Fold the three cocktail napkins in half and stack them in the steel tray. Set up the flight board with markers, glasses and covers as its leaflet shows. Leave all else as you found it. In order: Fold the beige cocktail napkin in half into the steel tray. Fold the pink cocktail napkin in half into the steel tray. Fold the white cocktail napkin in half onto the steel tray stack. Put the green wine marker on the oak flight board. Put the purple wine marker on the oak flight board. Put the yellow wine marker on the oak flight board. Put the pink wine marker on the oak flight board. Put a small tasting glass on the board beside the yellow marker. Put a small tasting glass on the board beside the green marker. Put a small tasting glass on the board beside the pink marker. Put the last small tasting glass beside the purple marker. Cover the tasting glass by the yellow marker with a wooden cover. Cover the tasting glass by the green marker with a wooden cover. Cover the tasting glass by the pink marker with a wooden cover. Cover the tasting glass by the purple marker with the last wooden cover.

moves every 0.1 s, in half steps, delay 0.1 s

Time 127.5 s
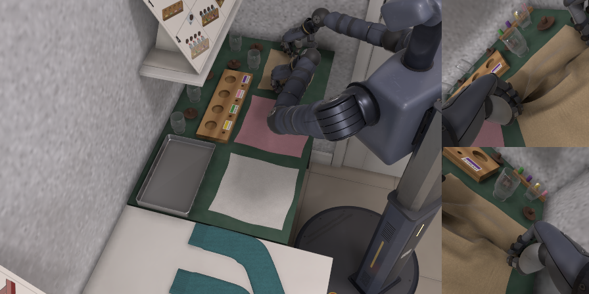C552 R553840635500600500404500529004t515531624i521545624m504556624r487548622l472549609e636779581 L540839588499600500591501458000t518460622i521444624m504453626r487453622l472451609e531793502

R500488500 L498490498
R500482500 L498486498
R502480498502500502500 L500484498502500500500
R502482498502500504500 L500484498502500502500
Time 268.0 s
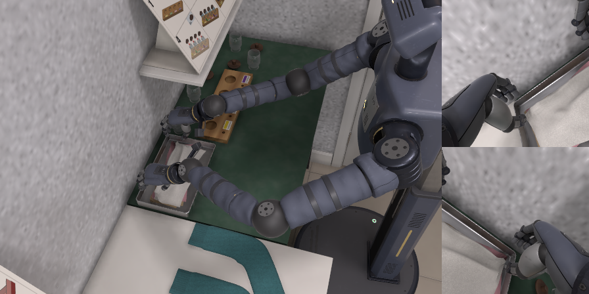C552 R441819511477597506405476522040t515519625i521574626m504574625r487575622l473577610e548786539 L429820461478597508591524466040t515481624i521426625m504426626r487425622l472423610e516758393

R539482492500500504500 L536480486502506504500
R551478490 L548474483502506504500
R566472489500500504500 L563472477502508504500e528488433
R574472490 L574470472504512504500e532484427
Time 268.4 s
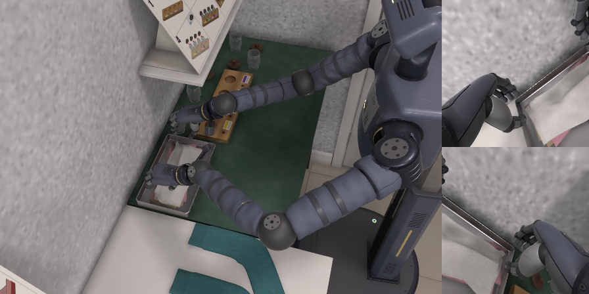C552 R450815510475597506406474522040t515519625i521574626m504574625r487575622l473577610e553791542 L437815458475596510589527463040t515481624i521426625m504426626r487425622l472423610e519758384

R571478498500498502500 L580474467504514504500
R564484505e533518532 L582482465502516502500
R557492510500498498500 L583490463502518500500
R553498514 L581494463500518500500
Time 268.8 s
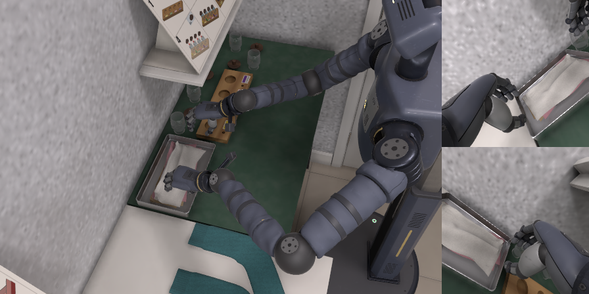C552 R465811509473596505406472521040t515519625i521574626m504574625r487575622l473577610e561797548 L454810451473595515583531454040t515481624i521426625m504426626r487425622l472423610e528755368

R551498516500500496500 L583496461500518500500
R551498514 L583494461502518500500
R551498514500498498500 L583494461502518498500
R551498514500498498500 L583494463500518500500
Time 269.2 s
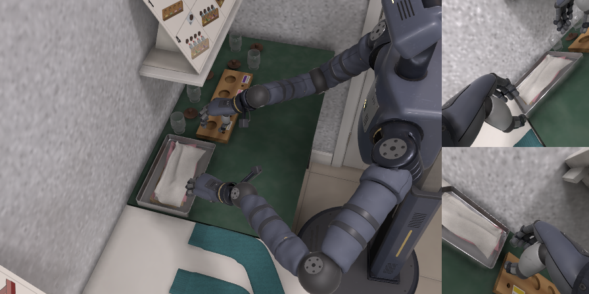C552 R476810512475597505406474521040t515519625i521574626m504574625r487575622l473577610e568800553 L472809443475595519576532444040t515481624i521426625m504426626r487425622l472423610e540751354

R551498514498498498500 L581494463500518500500
R551498516498498496500 L581494463502518500500
R551498516e531502530 L581494461502518500500
R551498514 L583494461500518500500
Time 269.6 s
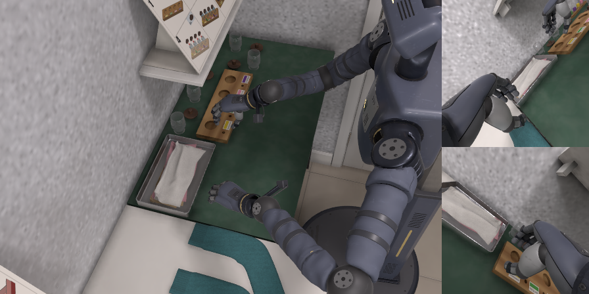C552 R487810516476597504405476519040t515519625i521574626m504574625r487575622l473577610e576802558 L489807435477595523568533434040t515481624i521426625m504426626r487425622l472423610e554746344

R553498514500498498500 L581492463500518500500
R551496514 L580494465502516500500
R543498513 L572496468502514500500
R537500510500500498500 L561498473500514500500
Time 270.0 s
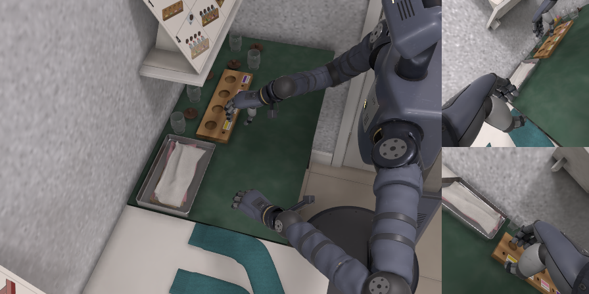C552 R498809518477597504405476518040t515519625i521574626m504574625r487575622l473577610e583802564 L507806427479594526559534427040t515481624i521426625m504426626r487425622l473423610e570738337

R533500510 L553498476500512498500
R529500509500498496500 L547498479500510500500
R525498507 L542498483500510500500e539480494
R523498507 L538498482500510500500e543494497
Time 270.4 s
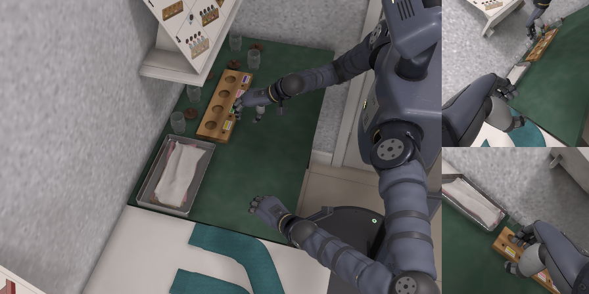C552 R505809520478598504404478517040t515519625i521574626m504574625r487575622l473577610e588803567 L518805422481594528553534422040t515481624i521426625m504426626r487425622l473423610e581732334

R523500507 L538496482500510500500
R527498507 L544494481500510500500
R533498510498500498500 L551496478500510500500
R529498509 L544496481502510502500
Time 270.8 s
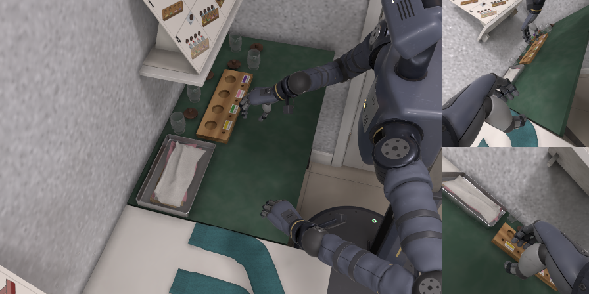C552 R510809522479598504404478518040t515519625i521574626m504574625r487575622l473577610e593802570 L527804418483594529548534419040t515481624i521426625m504426626r487425622l472423610e592731334

R521500506 L534496488502508500500
R510500503 L519498492500506500500
R502500500
hold
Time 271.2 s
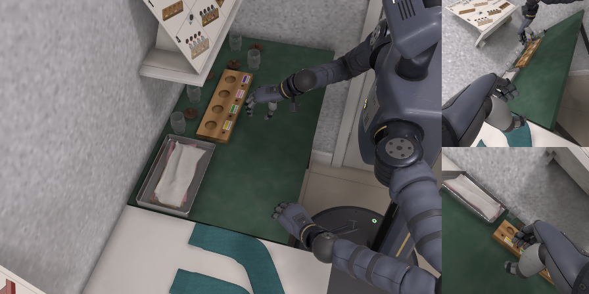C552 R514809523479598503404479518040t515519625i521574626m504574625r487575622l473577610e596802572 L533804415484594531543535417040t515481624i521426625m504426626r487425622l472423610e603732334

hold
hold
B500500496
B500500488
